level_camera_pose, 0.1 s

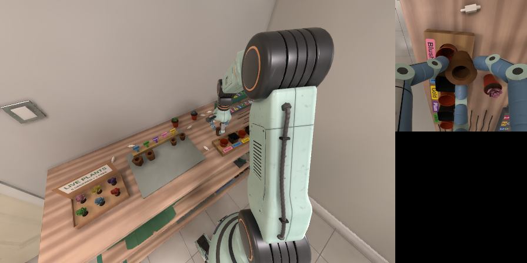R 124 528 523, 0 100 0, -8 0 100, 37, tips 0 -26 147, 23 13 146, -23 13 146. Base. Head -33 46. Camera 1534, 0 72 69, 100 0 0
R531632381500600500492500600037t500500500i500500500m500500500 B500500500 E500500

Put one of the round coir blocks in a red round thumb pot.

R543632387500600500492500600022t500504498i494496498m506496498
